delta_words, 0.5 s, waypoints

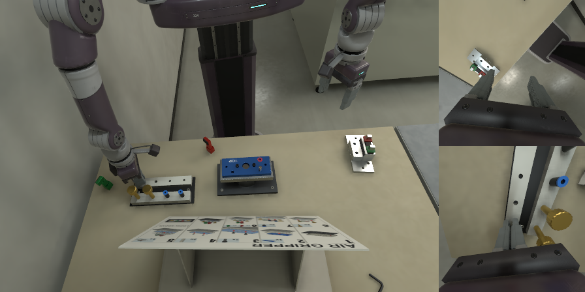R -317 682 379, 0 100 1, 35 0 -94, 6. L 265 528 527, 0 100 -1, -50 1 87, 72. Base. Camera 719, -8 81 58, 99 10 0

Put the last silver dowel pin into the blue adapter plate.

R right 1 up 37 near 1 close 6 L right 0 B500500500
